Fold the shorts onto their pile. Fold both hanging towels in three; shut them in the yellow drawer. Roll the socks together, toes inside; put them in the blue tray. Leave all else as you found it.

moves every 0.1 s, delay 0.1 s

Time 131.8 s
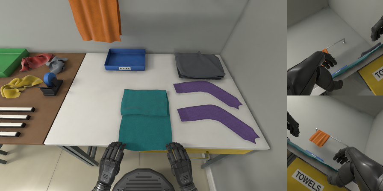C552 R530659294472537589489407536052t515513624i521580625m504580625r488581622l472582609e564616187 L478659295530537588488593465052t515487624i521420625m504420625r488420621l472417609e408618210 E500552

R498500508e502504505 L502500508
hold
hold
hold
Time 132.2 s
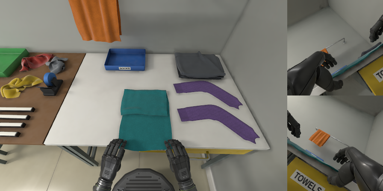C552 R529659297472537589489407536052t515513624i521580625m504580625r488581622l472582609e565617189 L479659298530537588488593465052t515487624i521420625m504420625r488420621l472417609e409619211 E500552

Rt500503500i500497500m500498500r500497500l500496500 Lt500497500i500503500m500503500r500503500l500502500
Rt500505500i500495500m500495500r500495500l500494500 Lt500495500i500505500m500505500r500505500l500504500
Rt500505500i500495500r500495500l500494500 Lt500495500i500505500m500505500l500504500
Rt500504500i500495500m500496500r500495500l500494500 Lt500496500i500505500m500505500r500505500l500504500
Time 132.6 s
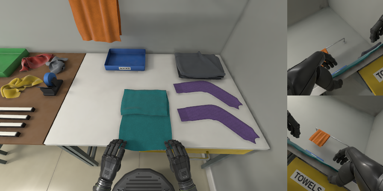C552 R529659297472538588489407536045t515517624i521576625m504577625r488577622l472578609e565617189 L479659298530537588488593465045t515484624i521424625m504423625r488423621l472420609e409619211 E500552

Rt500504500i500495500m500496500r500495500l500494500 Lt500496500i500505500m500505500r500505500l500505500
Rt500504500i500495500m500496500r500495500l500494500 Lt500496500i500505500m500505500r500505500
Rt500504500i500495500m500496500r500495500l500495500 Lt500496500i500505500m500505500r500505500l500505500
Rt500504500i500495500m500496500r500495500l500495500 Lt500496500i500505500m500505500r500505500l500505500
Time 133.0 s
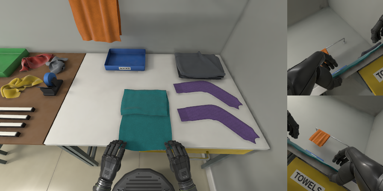C552 R529659297472538588489407536035t515521624i521570625m504572625r488571622l472570609e565617189 L479659298530537588488593465034t515479624i521430625m504430625r488429621l472425609e409619211 E500552

Rt500504500i500495500m500496500r500495500l501495500 Lt500496500i500505500m500505500r500505500l500505500
Rt500504500i500495500m500496500r500495500l501495500 Lt500496500i500505500m500505500r500505500l500505500
Rt500504500i500495500m500496500r500495500l500495500 Lt500496500i500505500m500505500r500505500l500505500
Rt500505500i500495500m500496500r500495500l500496500 Lt499495500i500505500m500505500r500505500l500506500
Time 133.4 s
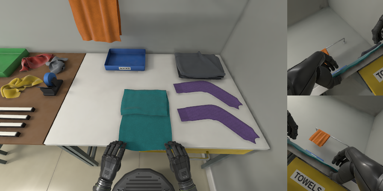C552 R529659297472538588489407536025t515526624i521564625m504567625r488565622l473564609e565617189 L479659298530537588488593465023t516474624i521436626m504436625r488435621l472432609e409619211 E500552

Rt500505500i500495500m500496500r500495500l500495500 Lt499495500i500506500m500505500r500505500l500506500
Rt500505500i500495500m500496500r500495500l500495500 Lt500495500i500506500m500505500r500505500l500506500
Rt500505500i500495500m500496500r500495500l500495500 Lt500495500i500506500m500505500r500505500l501506500
Rt500505500i500495500m500496500r500494500l500495500 Lt500495500i500506500m500505500r500505500l501506500
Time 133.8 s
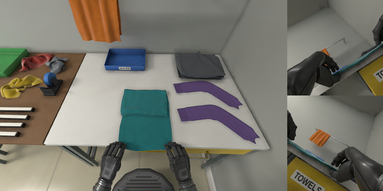C552 R529659297472538588489407536013t515532624i521558625m504562625r488559622l472558609e565617189 L479659298530537588488593465011t515468624i521443626m504442625r488442622l472439609e409619211 E500552

Rt500505500i500495500m500496500r500494500l500495500 Lt500495500i500506500m500505500r500505500l500506500
Rt500505500i500494500m500496500r500494500l500495500 Lt500495500i500506499m500505500r500505500l500506500
Rt500505500i500494499m500496500r500494500l500495500 Lt500494500i500507498m500506500r500505500l500506500
Rt500506499i500493498m500495500r500494499 Lt500493499m500506499r500505500l500505500
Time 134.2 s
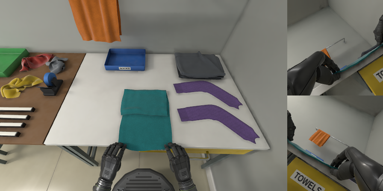C552 R529659297472537589489407536004t516536625i521553626m504557625r488552622l472552609e565617189 L479658298530537588488593465002t515465625i521448626m504447626r488448622l472447610e409619211 E500552

Rt499508499i499495498m500495500r500496499 L500500501t500495499i499504499m500503499r500504500
Rt499508499i499497499m500495500 Lt501482494i498512496m500507497
R500501502500500500500t500504499m500495500 Lt503469487i498519492m501510494
Rm500493499 Lt505461480i498523489m501513493
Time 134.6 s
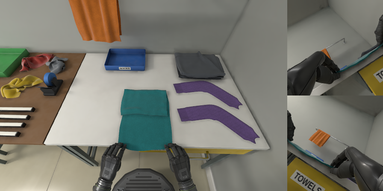C552 R529658297472537589489407536001t515537626i521553626m504553626r487550623l472549609e565617189 L479658298530537588488593465000t515464625i521448626m504448627r487451622l472451610e408619211 E500552

Rt500511497i499493498m500497498
Rt502525491i499487495m501494496 Li499523489
Rt504537483i498481491m501491494
Rt505540480i498478490m501489494
hold
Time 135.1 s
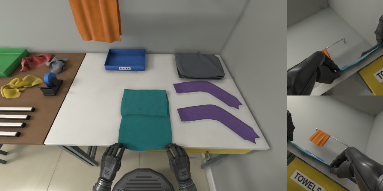C552 R529658297472537589489407536000t516539625i522552626m504553626r487550623l472549609e565617190 L479658298530537588488593465000t514462625i522448626m501449626r487452622l472451610e408619211 E500552

Rt504539480
Rm501488494
R501500502
R501497503499500500500 L500497502499500500500
R501493504497500499500e507496496 L500493502497500500500
R500486505495500498500e512493493 L500486504495499501500
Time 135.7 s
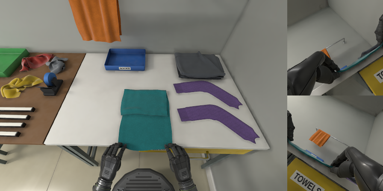C552 R529658297472539588489408537000t515540625i521553626m504552626r487549622l472549609e566617189 L479657298530538587487592464000t514462625i522448626m501449626r488452622l472451610e408619211 E500552

R500479507494500498500e511490490 L500480506493499503500
R500475509492501498500e506489489 L501476508491499503500
R500476509490501497500t504532485i499481492m500491496e502489488 L501476508490499503500
R500477509489501497500t502524490i499486494m500493497 L501476509489499503500
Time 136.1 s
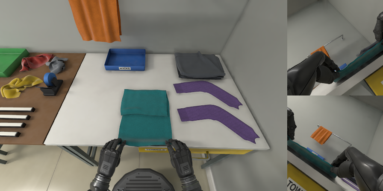C552 R529650299474549583486413547000t515540625i520553626m504552626r488547622l472549609e569614185 L479650300527549583485587453000t514462625i522448626m501449626r488452622l472451610e406616206 E500552

R500478510490501497500t502521492i500487495m500494497 L500478510490500503500
R500483508493501498500 L500483508493500503500
R501489506495501499500 L501490506495499502500
L501495504
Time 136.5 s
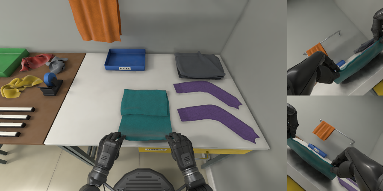C552 R529642303478560577483420558000t516540625i522553627m503552626r488547622l472549609e569611183 L479642303524561576481580442000t514462625i522448626m501449626r488452622l472451610e411614198 E500552

L500498502t505463481
hold
hold
hold
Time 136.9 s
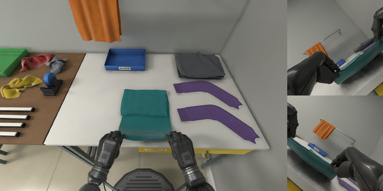C552 R530642303478561576483421559000t516540625i522553627m503552626r488547622l472549609e569611183 L479641304524562575481579441000t514461625i522448626m501449626r488453622l472451610e414614195 E500552

R500499501
Le494499503
Le483499512
L500499501e475499521
Le472498526
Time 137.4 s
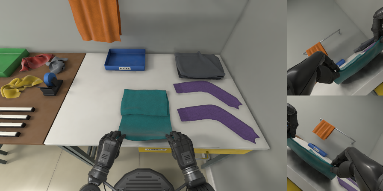C552 R529641303478561576483421559000t516540625i522553627m503552626r488547622l472549609e569611183 L479641304524561575482579441000t514461625i522448626m501449626r488453622l472451610e411614198 E500552

Le473497528
Le475497530
Le477497531
Le479497532
